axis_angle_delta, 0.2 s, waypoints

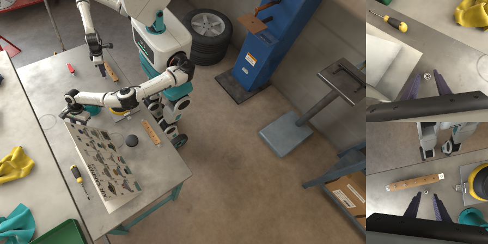R 342 -204 68, 0 0 -100, 35 94 0, 38. L 633 94 21, 27 21 -94, 62 -78 0, 44. Base. Camera 526 801 1203, -32 -34 -88, -82 56 8

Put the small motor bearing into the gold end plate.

right position: -0.1 0.0 -0.1; rotation: 0.76 0.45 0.47 0.2
left position: 0.1 0.1 -0.3; rotation: 0.61 -0.28 -0.74 0.6; gripper: 0.4
base: 0.0 0.0 -0.1
